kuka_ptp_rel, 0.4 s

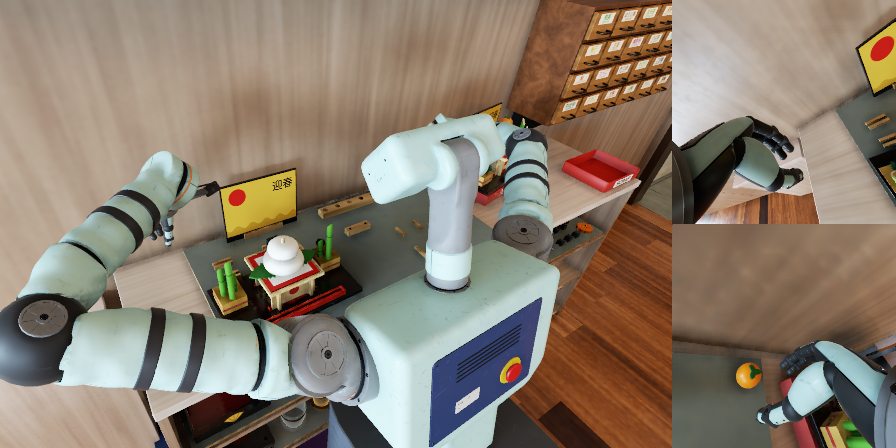R joints 106 79 -112 65 -112 59 -133, 644 -545 902, 0 1 -100, 70 -71 -1, 57, tips 12 4 105, 18 74 106, 4 74 105. L joints 145 98 -115 121 -125 90 -136, 498 329 1055, 0 0 -100, -94 -34 0, 22, tips 13 -22 105, 20 -57 105, 5 -57 105. Torso joints 163. Base. Camera -181 393 1584, 64 -45 -62, -54 -84 5

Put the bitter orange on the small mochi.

R: PTP_REL {A1 -4.73, A2 -8.28, A3 2.73, A4 -13.70, A5 5.74, A6 -1.36, A7 -6.11}
R: GRIP(57.6)
L: PTP_REL {A1 0.05, A2 -0.08, A3 0.03, A4 0.03, A5 -0.01, A6 0.09, A7 0.05}
L: GRIP(21.8)
